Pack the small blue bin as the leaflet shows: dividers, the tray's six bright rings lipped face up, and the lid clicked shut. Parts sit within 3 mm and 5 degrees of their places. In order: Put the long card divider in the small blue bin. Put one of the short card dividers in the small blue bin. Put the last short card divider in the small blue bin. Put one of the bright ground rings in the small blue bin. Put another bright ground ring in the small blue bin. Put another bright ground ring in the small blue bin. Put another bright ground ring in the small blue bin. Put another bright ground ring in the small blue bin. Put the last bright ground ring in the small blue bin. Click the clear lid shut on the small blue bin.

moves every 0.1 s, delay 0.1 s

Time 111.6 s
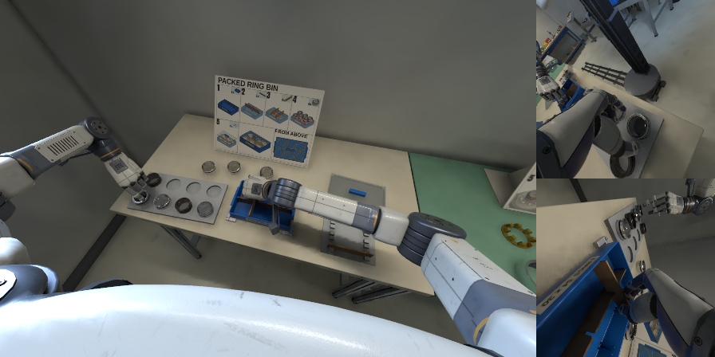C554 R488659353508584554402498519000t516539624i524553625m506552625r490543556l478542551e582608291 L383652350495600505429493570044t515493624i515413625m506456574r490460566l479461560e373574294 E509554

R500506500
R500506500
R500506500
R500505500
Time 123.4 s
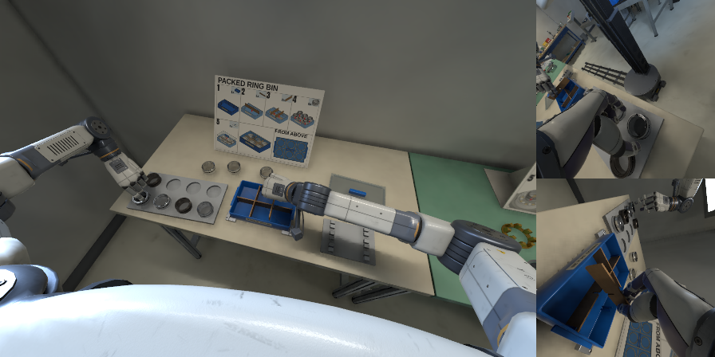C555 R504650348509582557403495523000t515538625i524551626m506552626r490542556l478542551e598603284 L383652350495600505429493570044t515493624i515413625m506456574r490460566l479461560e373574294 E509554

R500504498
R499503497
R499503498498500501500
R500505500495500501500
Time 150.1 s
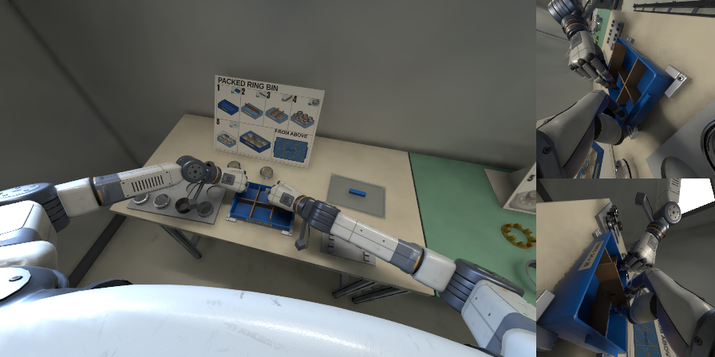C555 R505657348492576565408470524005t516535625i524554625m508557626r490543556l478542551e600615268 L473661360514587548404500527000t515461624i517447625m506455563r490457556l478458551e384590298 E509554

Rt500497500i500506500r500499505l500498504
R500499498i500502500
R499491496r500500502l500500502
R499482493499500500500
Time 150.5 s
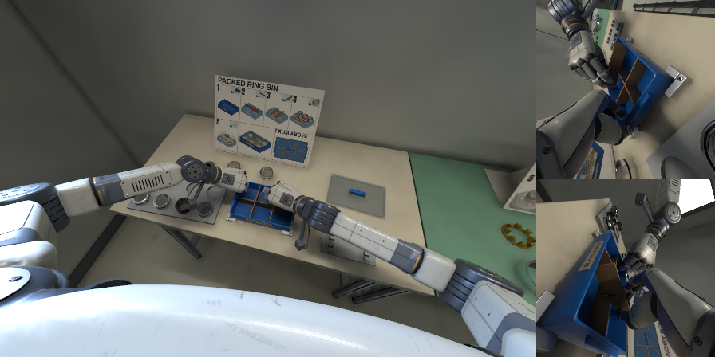C555 R505657348492576565408470524020t516529624i524564625m507564625r490541562l478540555e600615268 L473661360514587548404500527000t515461624i517447625m506455563r490457556l478458551e384590298 E509554

R498479490496499499500r500500502l501500502
R497482488492499497500r500500502
R496488487488498496500r500500502l500500502
R495494486484497495500l500500502
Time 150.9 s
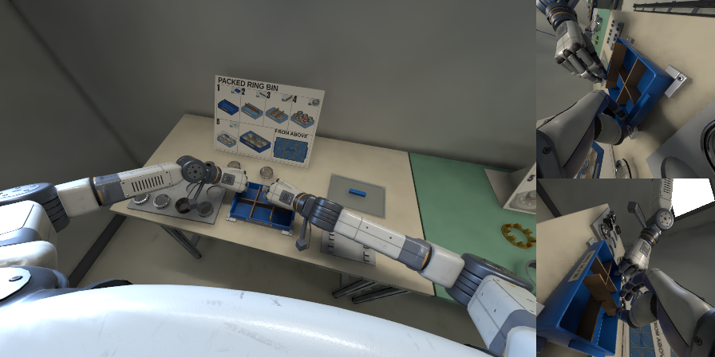C555 R504650344493579561407473524019t516530624i524564625m507564625r490541564l479540557e602611271 L473661360514587548404500527000t515461624i517447625m506455563r490457556l478458551e384590298 E509554

R496498485482497494500r500499501
R496499486482497493500r500499501
R495499485481497493500
R495499486482497494500l501499501
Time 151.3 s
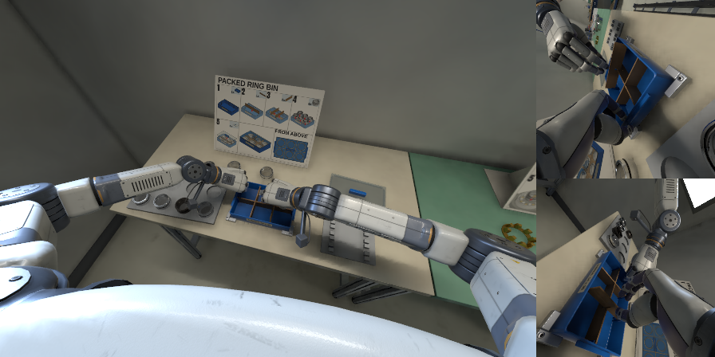C555 R502649338498591541404486526019t516530624i524564625m507564625r490540566l478540559e602603281 L473661360514587548404500527000t515461624i517447625m506455563r490457556l478458551e384590298 E509554

R496501488484497494500
R497505490487498495500
R498511493491499497500
R499516497
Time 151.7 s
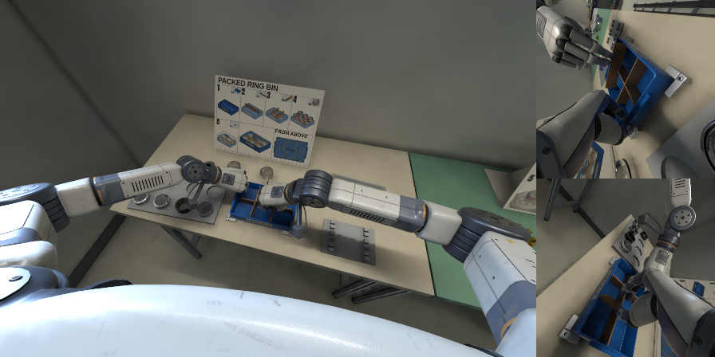C555 R501650332504598520403500524019t516530624i524564625m507564625r490540566l479539560e599597289 L473661360514587548404500527000t515461624i517447625m506455563r490457556l478458551e384590298 E509554

R500518499
R500516500
R500510499
R500504500
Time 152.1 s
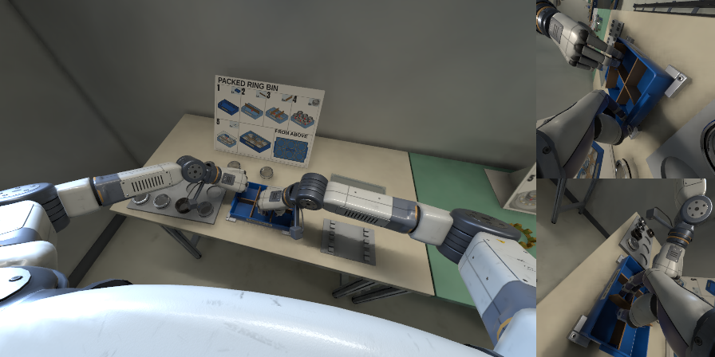C555 R501657331505599516403502523019t515530624i524564625m507564625r490540566l479539560e597600289 L473661360514587548404500527000t515461624i517447625m506455563r490457556l478458551e384590298 E509554

hold
Rt499505500i500495500m500495500
hold
Rt500505500i500494500m500495500
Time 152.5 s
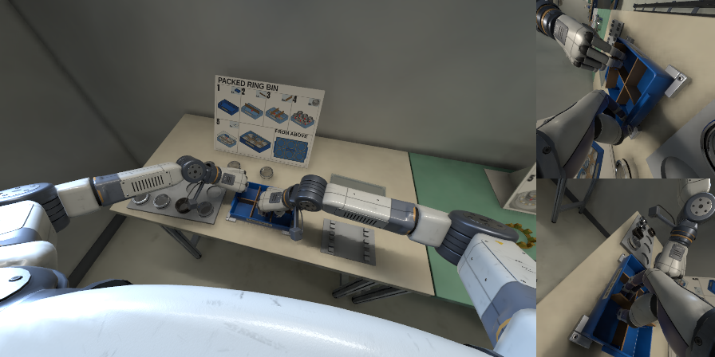C555 R501658331505599516403501523017t515531625i524563626m507563625r490540566l479539560e597600288 L473661360514587548404500527000t515461624i517447625m506455563r490457556l478458551e384590298 E509554

Rt500505500i500494500m500494500
Rt500505500i500494500m500495500 Lt504488496
Rt500505500i500494500m500494500
Rt500501499i500497499m500499499
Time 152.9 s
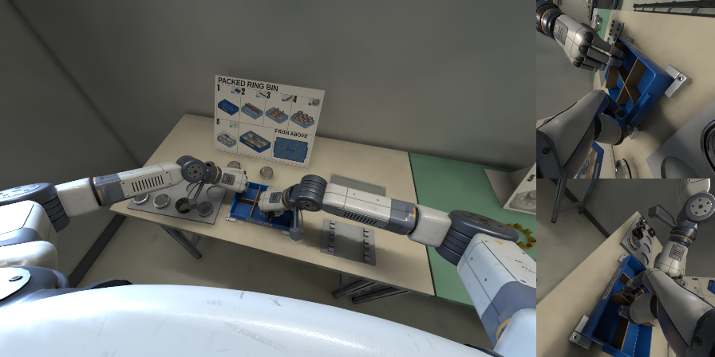C555 R501658331505599516403501523003t515537625i524555626m507556626r490540566l479539560e597600288 L473661360514587548404500527000t515461624i517447625m506455563r490457556l478458551e384590298 E509554

Rt501506497i499497498m499498498r500500499l500500499
Rt502514495i498495497m499495497r500500497l500500498
Rt502521492i498491496m499491496l501500497
Rr500500497
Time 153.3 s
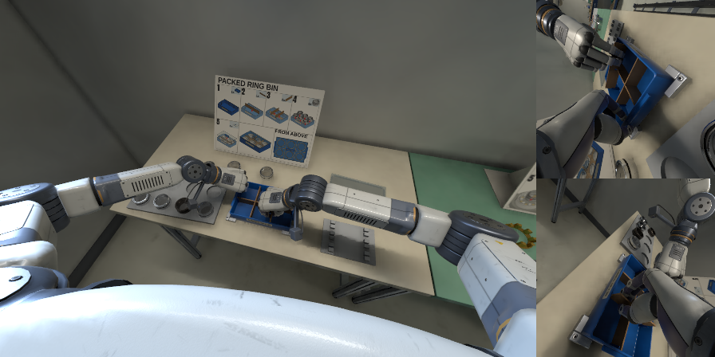C555 R501658331505599516403501523000t515539624i523553625m506553624r490540565l479539559e597600288 L473661360514587548404500527000t515461624i517447625m506455563r490457556l478458551e384590298 E509554

Rr500500497l501501497
Rr500500497
R499500499m499492496r500500497l500500498
R498501500r500500497l500500498
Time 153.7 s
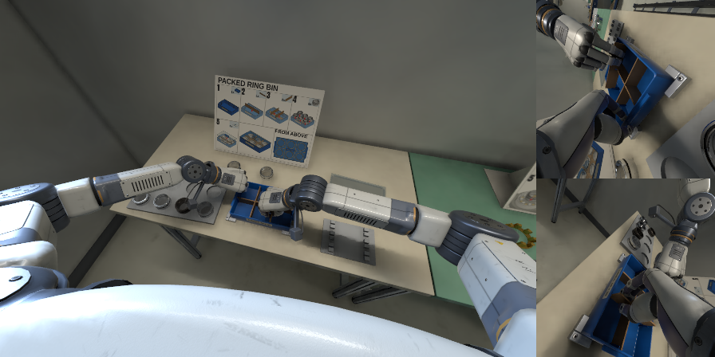C555 R501658331505599516403501523000t515540624i524552625m506553624r490540561l479540555e597600288 L473661360514587548404500527000t515461624i517447625m506455563r490457556l478458551e384590298 E509554

R498501500501500500500
R498502500r500501498l500501498
R498502500501500500500
R497503500
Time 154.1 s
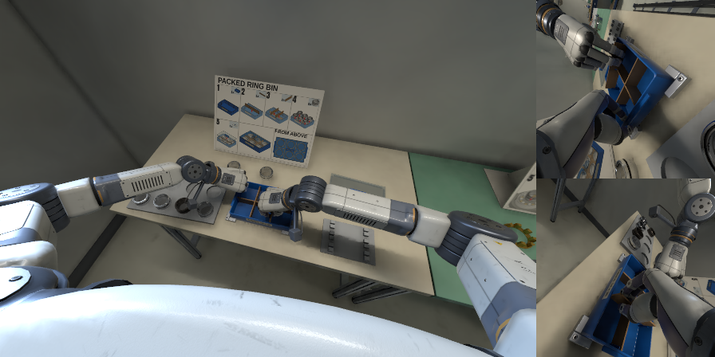C554 R500658331505598517403501524000t515539624i524552624m506552624r490540558l479540553e597600288 L472661360513587548404500527000t515461624i517447625m506455563r490457556l478458551e384590298 E509554

R497503500501500500500r500501499l500501499
R497503500
hold
Rr499501499l500501499
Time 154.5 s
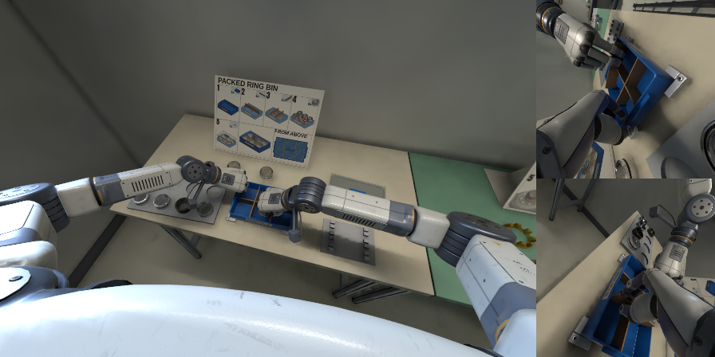C554 R500658331506598518403501524000t515538624i524551624m505551624r490542557l478542551e597601288 L472661360513587548404500527000t515461624i517448625m506455563r490457556l478458551e384590298 E509554

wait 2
R497503500t503530486i497490496m500490494r500501499
R496503501t504532484i496489495m500488493
R496502501e497498504
R496502501i497489494r500501500 L501501498500500500500
R496501502m503488493
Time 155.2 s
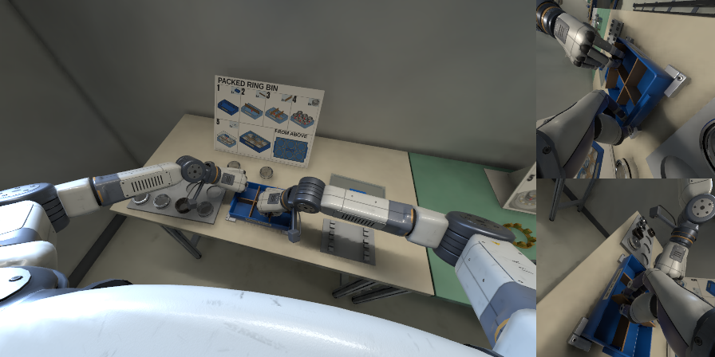C554 R500658331506598518403501524000t513538624i521551624m501551623r490542556l478542551e596601289 L472661360513586548404500527000t515462624i517448624m506455563r490457556l478458551e384590299 E509554

hold
R496501502m502489493
Rt504532484i500490496m497490494
hold
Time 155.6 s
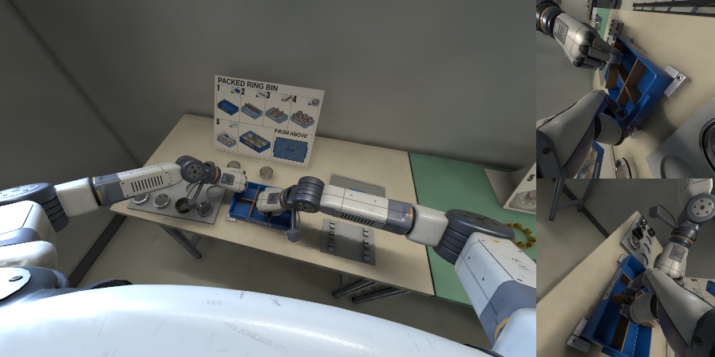C554 R499658332506598518403501524000t514538624i521550623m507550623r490543556l478542551e596600289 L472661360513586549404500526000t515462624i517449624m506455563r490457556l478458551e383590298 E509554

Rm502489494
hold
R498502501
R500502500t502533483m497492495
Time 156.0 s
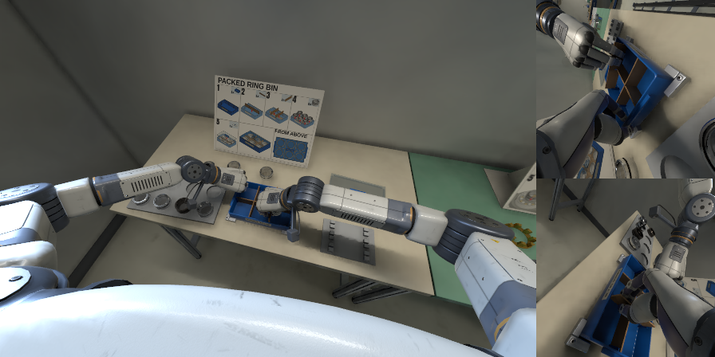C554 R499658332506598518403501524000t515538624i523550624m508550623r490543556l478542551e596600289 L472661360513586549404500526000t515462624i517449624m506455563r490457556l478458551e383590298 E509554

R501502499
R502503499
R503503500501500499500m500489493
R502504500502500499500
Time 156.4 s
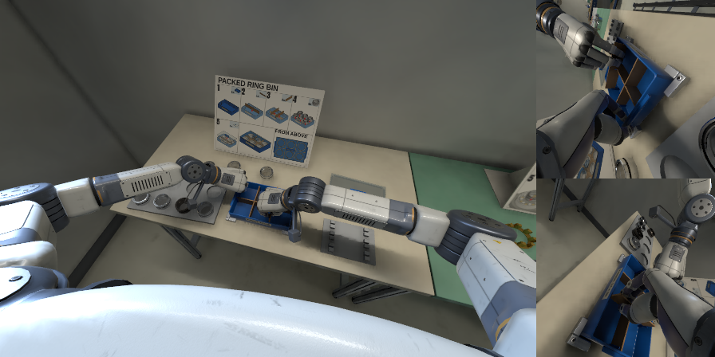C554 R500658331505598518403501524000t515539624i524551624m505551624r490543556l478542551e597600289 L472661360513586549404500526000t515462624i517448624m506455563r490457556l478458551e384590298 E509554

R502505500502500499500
R502506500502500499500
R502506500502500499500m502487493
R502507501502500499500
